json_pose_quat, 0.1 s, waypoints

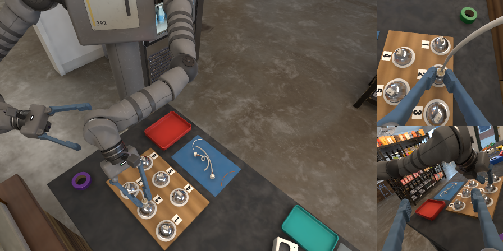R 497 -132 179, 24 97 -7, 94 -25 -25, 124. L 725 26 74, 53 30 -79, 49 -87 0, 16. Camera 1002 81 756, -61 16 -78, 21 98 4
{"right": {"position": [0.497, -0.132, 0.179], "rotation": [0.483, -0.628, -0.375, -0.481], "gripper": 0.124}, "left": {"position": [0.725, 0.026, 0.074], "rotation": [0.083, -0.915, -0.240, -0.314], "gripper": 0.016}}

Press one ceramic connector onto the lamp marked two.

{"right": {"position": [0.497, -0.132, 0.180]}, "left": {"position": [0.728, 0.027, 0.068], "rotation": [0.083, -0.913, -0.243, -0.315], "gripper": 0.008}}
